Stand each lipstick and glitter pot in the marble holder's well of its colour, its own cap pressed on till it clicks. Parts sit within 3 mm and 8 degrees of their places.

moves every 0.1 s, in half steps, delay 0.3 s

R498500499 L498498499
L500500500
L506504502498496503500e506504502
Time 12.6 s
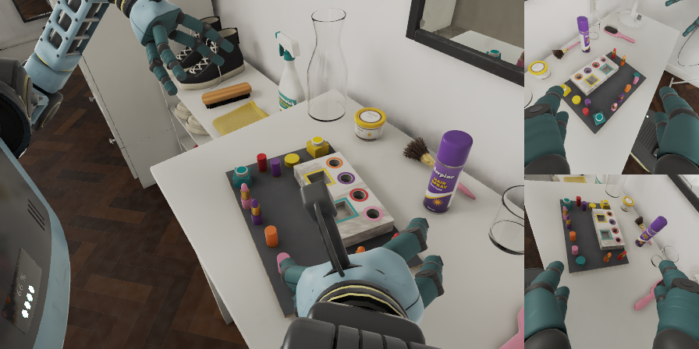C543 R514576301518566573595468506112t519434631i519566631m481566631r481434631e483598216 L466569396564563456452488413112t519566631i519434631m481434631r481566631e376586409

L517514508495492506500e518510503
L529524515490484510500e533518503
L545534519487478518500e548524506
L560544520485472524500e565526507
L577552518485468529500e583526510
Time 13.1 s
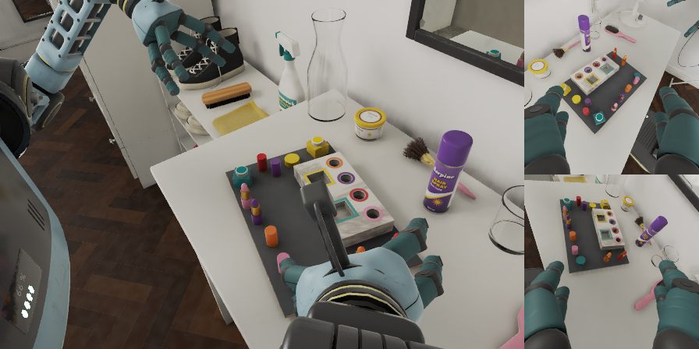C543 R514576301518567573595468506112t519434631i519566631m481566631r481434631e483598216 L467570397564563456454486412112t519566631i519434631m481434631r481566631e377586410

L590558513487464533500e596522510
L601558506491460536500e606516510
L606556500499456537500e613504510
L606550495508454536500e617492508
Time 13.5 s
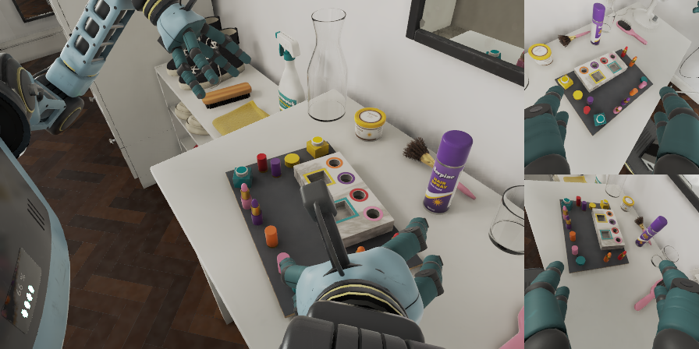C543 R514576301518567572595468506112t519434631i519566631m481566631r481434631e483598216 L476577400562567459469474409112t519566631i519434631m481434631r481566631e386590411

L605540494516452535500e617480508
L598526497524452528500e611468506
L589514502530452523500e602460505
L577502508534452515500e588456504
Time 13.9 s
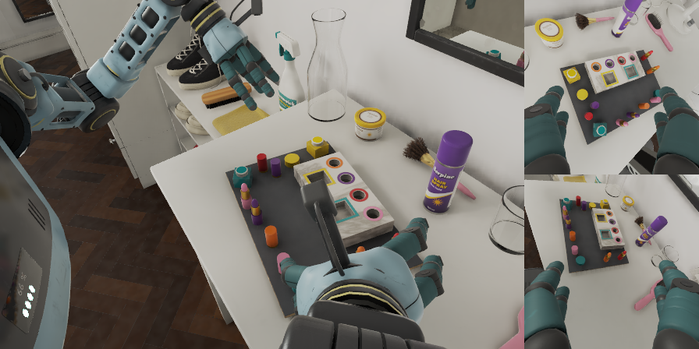C543 R514577301518567572595468506112t519434631i519566631m481566631r481434631e483598216 L493587401554579470496467406112t519566631i519434631m481434631r481566631e404591413

L563492513536456509500e574454501
L549486515532462504500e557460501
L535484514527470501500e543464500
L522486511518480499500e527476501
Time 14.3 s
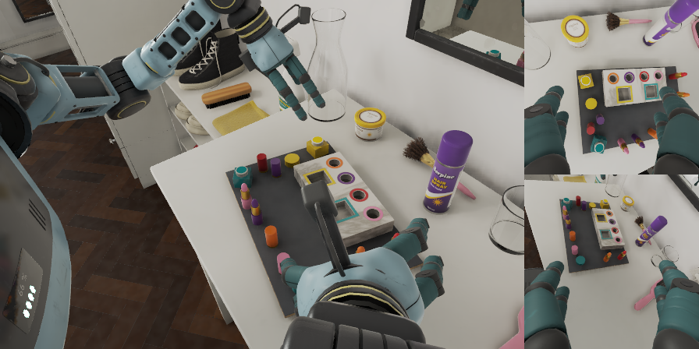C543 R514577301518567572595468506112t519434631i519566631m481566631r481434631e483598216 L509591402545589496526483405112t519566631i519434631m481434631r481566631e422586413

L511490506511490498500
hold
R498498499
hold
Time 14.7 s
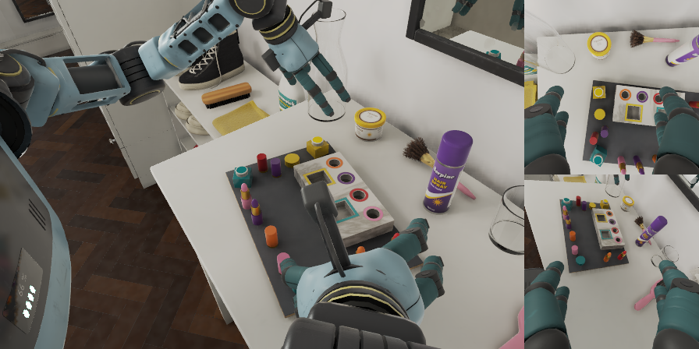C543 R514576301518566573595468506112t519434631i519566631m481566631r481434631e483598216 L516589405542589519544498410112t519566631i519434631m481434631r481566631e430579414

hold
hold
hold
L496498499
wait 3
L500504503t500497500i500504500m500504500r500496500
